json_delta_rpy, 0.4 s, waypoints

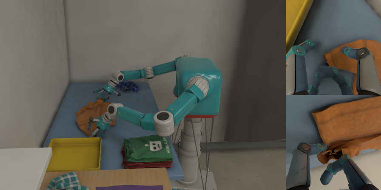R 666 -74 37, 52 36 -78, 42 69 60, 45, tips 0 -27 121, -17 0 79, 0 31 123, -98 0 106. L 605 364 29, 61 -13 -78, 77 -10 63, 48, tips 0 31 123, 48 0 123, 0 -30 123, 17 0 79. Base. Camera 262 1585 786, 6 -92 -38, -100 -8 4

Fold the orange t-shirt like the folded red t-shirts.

{"right": {"position": {"x": -1.9, "y": -2.2, "z": 3.3}, "grip": 0.38, "thumb": {"thumb_x": 0.0, "thumb_y": -2.7, "thumb_z": 1.7}, "index": {"index_x": -0.1, "index_y": 0.0, "index_z": 0.6}, "middle": {"middle_x": 0.0, "middle_y": 0.9, "middle_z": 0.0}, "ring": {"ring_x": 0.3, "ring_y": 0.0, "ring_z": -0.1}}, "left": {"position": {"x": -5.9, "y": 2.1, "z": 5.3}, "rotation": {"roll": -0.3, "pitch": 0.7, "yaw": 1.0}, "thumb": {"thumb_x": 0.0, "thumb_y": 0.1, "thumb_z": 0.0}, "index": {"index_x": 0.2, "index_y": 0.0, "index_z": 0.2}, "middle": {"middle_x": 0.0, "middle_y": -0.1, "middle_z": -0.1}, "ring": {"ring_x": 0.1, "ring_y": 0.0, "ring_z": 0.6}}}
